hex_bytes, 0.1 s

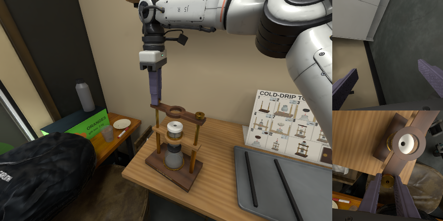R -36 197 425, 0 100 0, -25 0 -97, 26. L 185 780 -433, 85 50 17, -41 82 -40, 128. Base. Head -24 30. Camera 1381, 0 50 87, 100 0 0

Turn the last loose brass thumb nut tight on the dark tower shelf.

800800800800800800FF3800800800800800800000800800800800800
